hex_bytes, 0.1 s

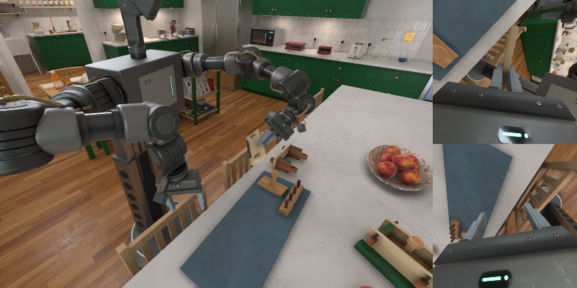R -82 494 401, 16 99 0, -99 16 2, 80. L 169 436 641, -68 67 -30, -71 -70 2, 11. Base. Camera 667, 0 56 83, 100 -1 0

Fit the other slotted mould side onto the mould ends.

800800800800800800453800800800800800800FF08008007EA
